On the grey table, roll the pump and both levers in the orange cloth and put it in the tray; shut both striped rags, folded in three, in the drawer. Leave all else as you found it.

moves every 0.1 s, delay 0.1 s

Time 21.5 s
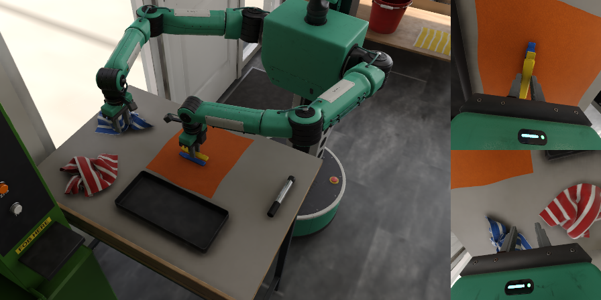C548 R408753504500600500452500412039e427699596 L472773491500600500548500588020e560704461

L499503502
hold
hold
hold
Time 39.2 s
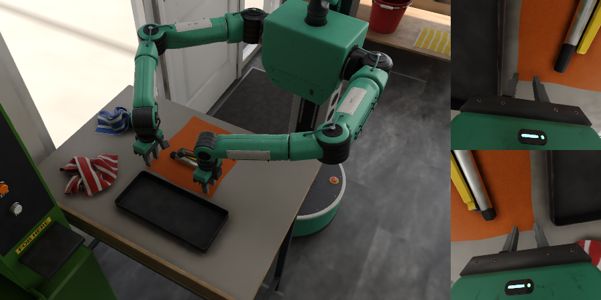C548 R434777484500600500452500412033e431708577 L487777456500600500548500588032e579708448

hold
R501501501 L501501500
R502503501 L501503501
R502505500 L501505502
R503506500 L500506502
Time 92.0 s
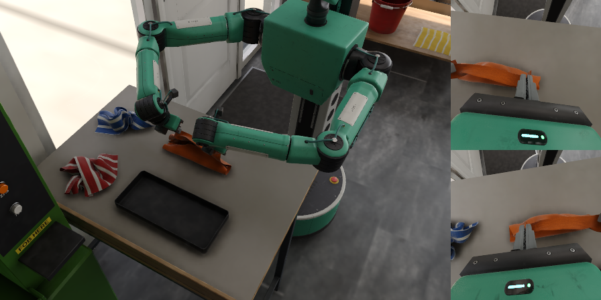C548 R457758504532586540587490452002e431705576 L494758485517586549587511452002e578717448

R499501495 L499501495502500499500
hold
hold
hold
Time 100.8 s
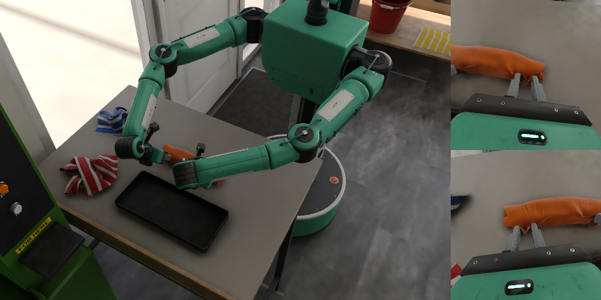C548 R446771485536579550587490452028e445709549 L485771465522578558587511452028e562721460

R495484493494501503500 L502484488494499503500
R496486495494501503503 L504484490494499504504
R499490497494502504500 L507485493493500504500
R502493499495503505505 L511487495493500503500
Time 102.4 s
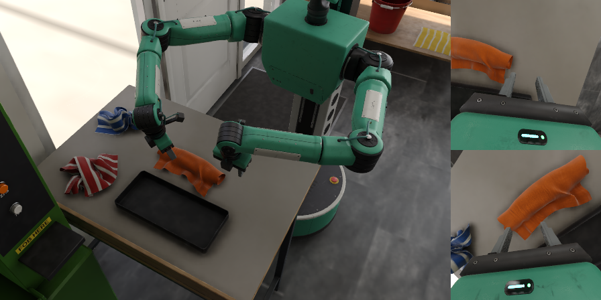C548 R452760483518596521547510412063e436694566 L510752456505598521588506452044e601705438

R509497502498517507500 L519493499494500502500
R510497502499517506505 L519493499494500502503
R510498501499518506500 L519493499495500501500
R510498501498518506505 L518494499495500501500
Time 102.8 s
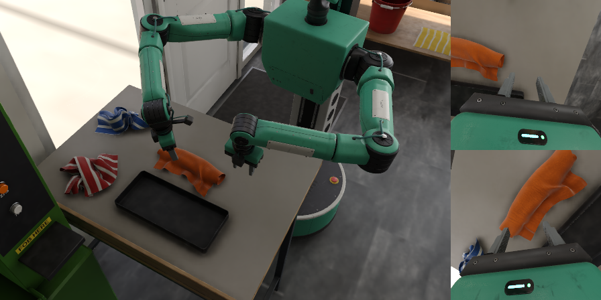C548 R456760484513598515525512404073e436692568 L517750456503599513587504452047e608703437

R510498502498517505500 L517494499495500501500e514493498
R509497502498517505505 L516494499495500501500e515494498
R509497501497518505500 L514494499496500501500e512494499
R509498502497518505505e502491500 L513495499496500501503
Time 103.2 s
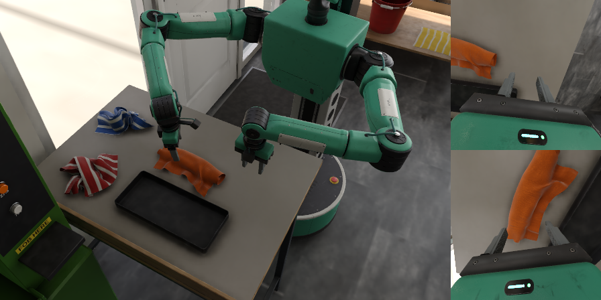C548 R460759484508599509494510401083e435689570 L525747455501600505587501451047e617699436

R510498502498517504500 L511496500497500501500
R510497501497517504504 L510496500497500501500
R509499502497517504500
R508498502497516503503
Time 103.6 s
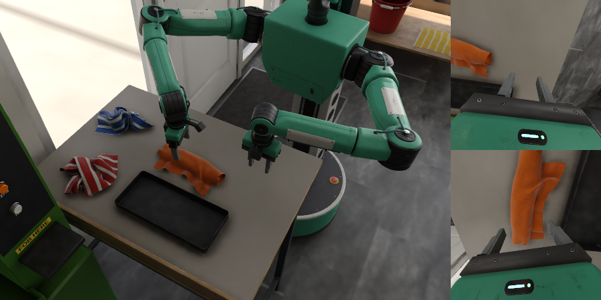C548 R463759484504600504472505404092e436686571 L529746454500600501587500451047e620698435

R506498501498512503500
R505498501498509502500
R504499501499505501500
hold
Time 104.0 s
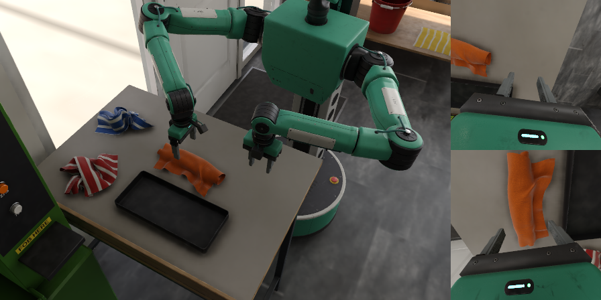C548 R466758485500600500453500412095e436684572 L529746454500600500587500451050e620698435

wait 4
R500499501 L500499501
hold
hold
R500499501
hold
R501500501499501500497
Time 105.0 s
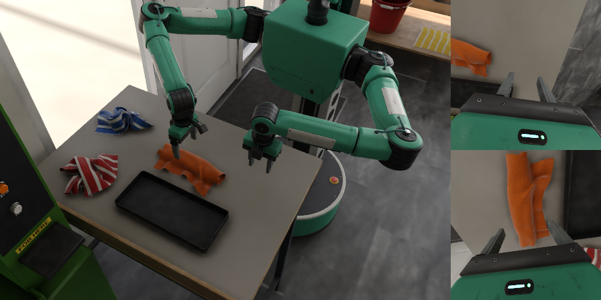C548 R466758485500600500452500412095e436684572 L529746454500600500587500451050e620698435

R503506502
R505513502500500500496
R506519502
R507522502
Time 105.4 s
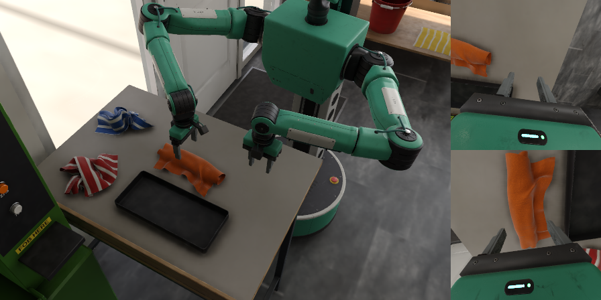C548 R467761485500600500452500412090e436685571 L529746455500600500587500451050e620698435

R506522503e501508493
R505522503500500500496
R504520502
R503518501
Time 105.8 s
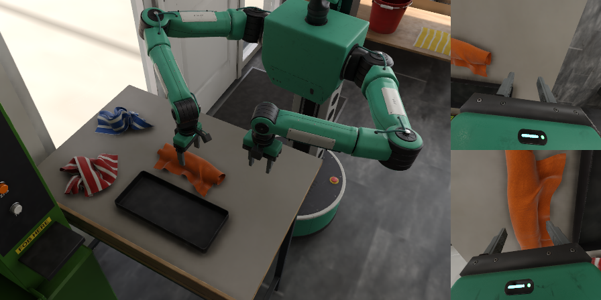C548 R469771486500600500452500412086e436688569 L529746454500600500587500451050e620698435

R502517501
R502516501
R502513501
R501510501
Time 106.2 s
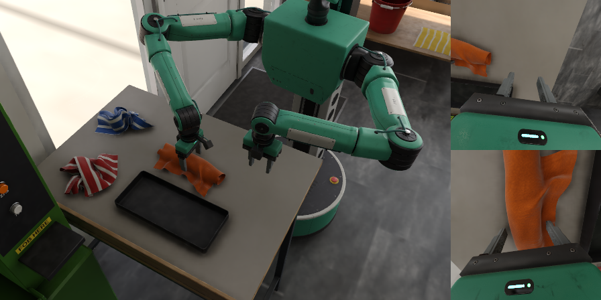C548 R470780486500600500452500412086e436693567 L529746454500600500587500451050e620698435

hold
hold
R501499501
hold
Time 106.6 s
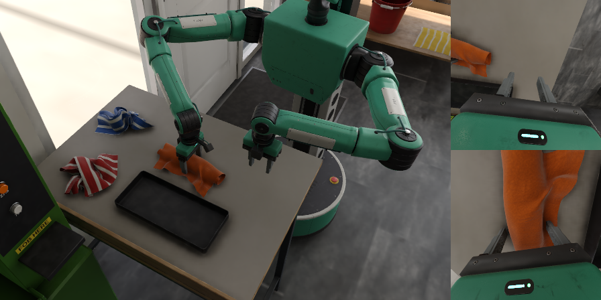C548 R470782486500600500452500412086e436694567 L529746454500600500587500451050e620698435

R501499501500500500496
hold
R500499500500500500496
hold
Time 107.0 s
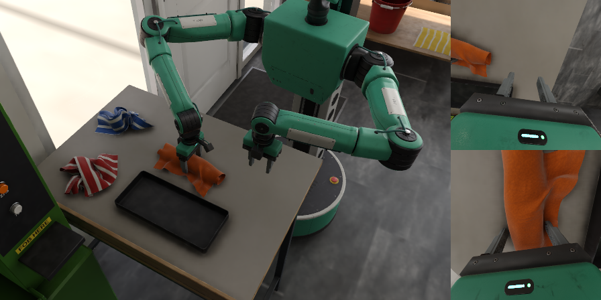C548 R470782486500600500452500412078e436694567 L529746454500600500587500451050e620698435

R501499501500500500497
hold
R501499501500500500496
hold
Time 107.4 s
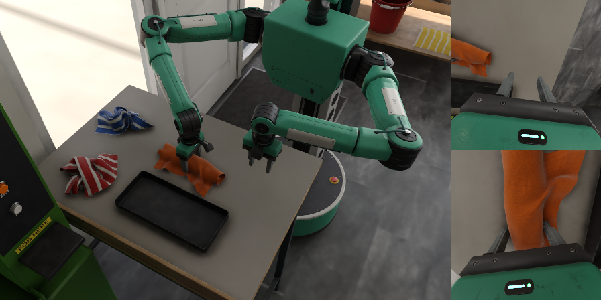C548 R470782486500600500452500412075e436694567 L529746454500600500587500451050e620698435

R500499501500500500496
hold
hold
R501499500499500501496
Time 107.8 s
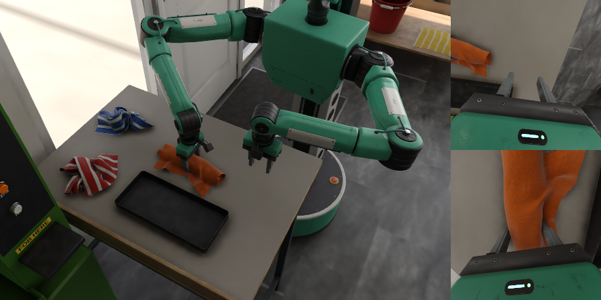C548 R470782486500600500452500412067e436694567 L529746454500600500587500451050e620698435

hold
R501499501500500500496
hold
R500499501500500500497
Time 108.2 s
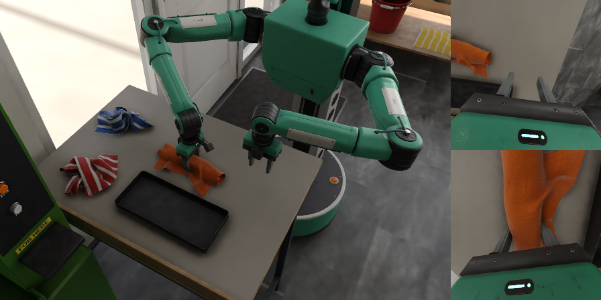C548 R470782486500600500452500412059e436694567 L529746454500600500587500451050e620698435

hold
hold
hold
R501499500500500500496
hold
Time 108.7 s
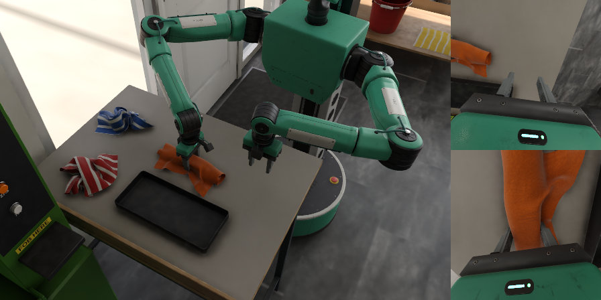C548 R470782486499600500452500412052e436694567 L529746454500600500587500451050e620698435

hold
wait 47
R500499501500500500496
hold
R501499501500500500496
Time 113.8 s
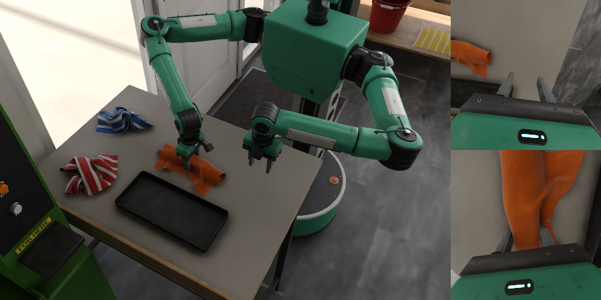C548 R470782486500600500452500412049e436694567 L529746454500600500587500451050e620698435

hold
R500500500500500500496
hold
hold
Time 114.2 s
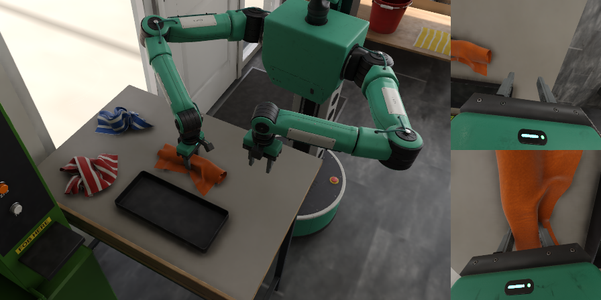C548 R470782487500600501452500412048e436694567 L529746455500600500587500451050e620698435

hold
R499498498
R499496499
R499493499
R499491498
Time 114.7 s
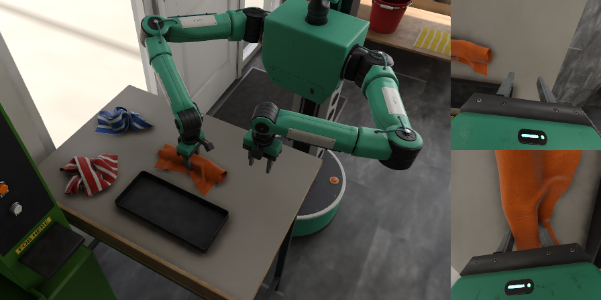C548 R470781487500600501452501412049e435694568 L529746455500600500587500451050e620698435

R499490497
R499489496
R498488495
R497486494
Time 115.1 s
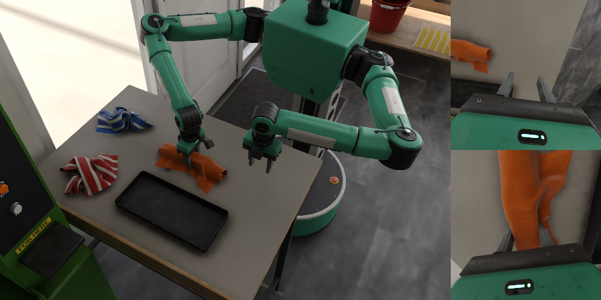C548 R471778487500600501452501412049e436692568 L529746455500600500587500451050e620698435

R497485491
R497484488e504492494
R497483487
R497482486
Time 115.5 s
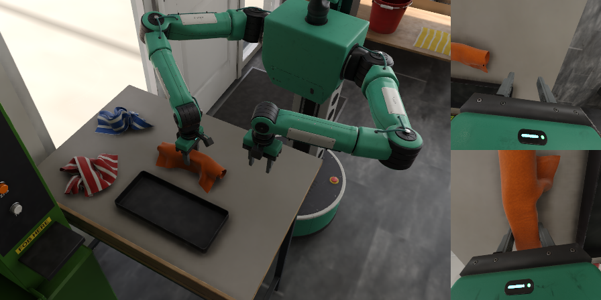C548 R470773485500600501452501412049e436690567 L529746455500600500587500451050e620698435

R497483486
R497485487
R497488489
R498490491
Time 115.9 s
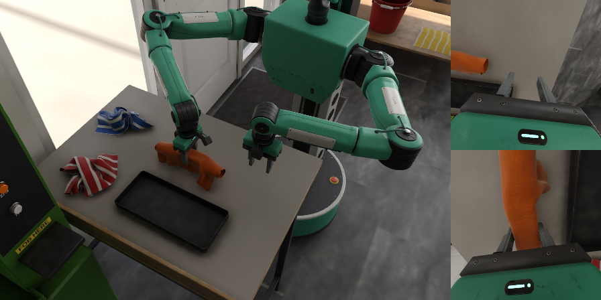C548 R469767480500600501452501412049e438687564 L529746455500600500587500451050e620698435

R498493494
R499496496
hold
hold
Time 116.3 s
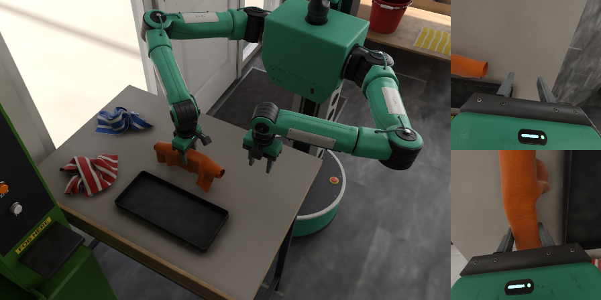C548 R469765479500600501452501412048e438687564 L529746455500600500587500451050e620698435

hold
hold
hold
hold
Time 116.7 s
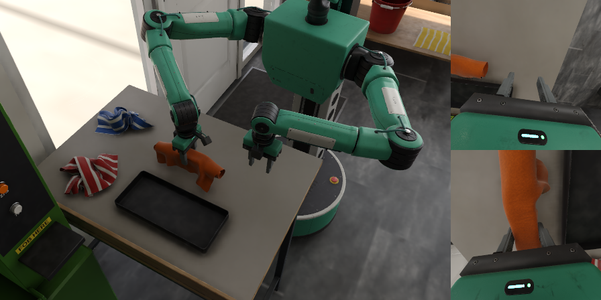C548 R469765479500600501452501412048e439687564 L529746455500600500587500451050e620698435

hold
hold
hold
hold
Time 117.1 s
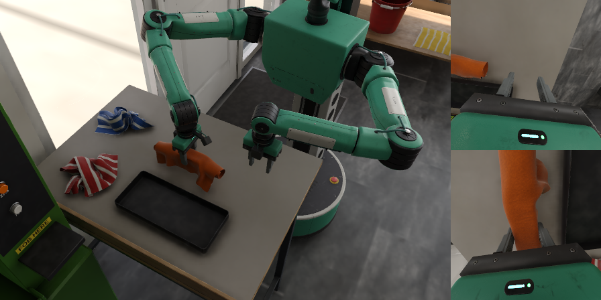C548 R469765479500600501452501412048e439687564 L529746455500600500587500451050e620698435

hold
hold
R500499493
R501501488
R503504484
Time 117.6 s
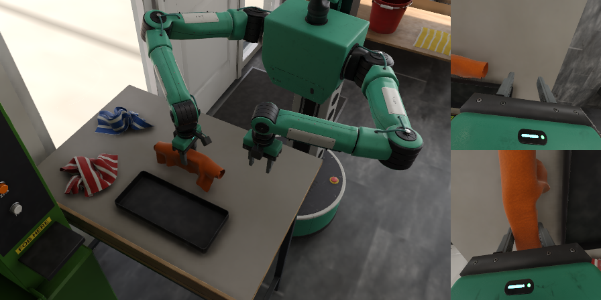C548 R469765477500600501452501412048e439687562 L529746455500600500587500451050e620698435

R503505482
R503505480
R502505479
R500504479
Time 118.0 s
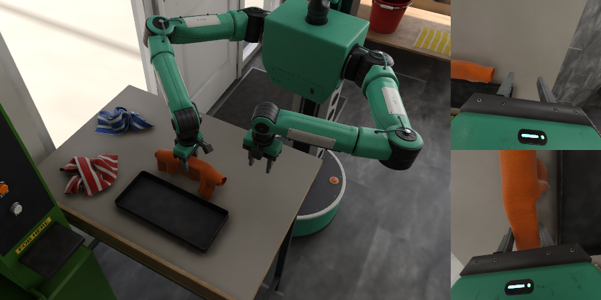C548 R471768470500600501452501412048e443690555 L529746455500600500587500451050e620698435

R497503481
R495501482
R493499483
R491499483
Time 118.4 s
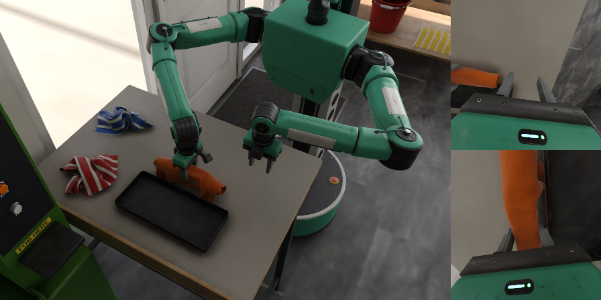C548 R470770463500600501452501412048e446692550 L529746455500600500587500451050e620698435

R491499482
R491499481
R490498481
R490498482
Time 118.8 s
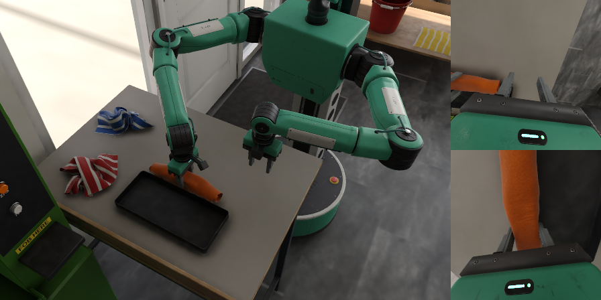C548 R467770457500600501452501412048e448694546 L529746455500600500587500451050e620698435

R489499481
R491500483499500501500
R491499484
R492499485
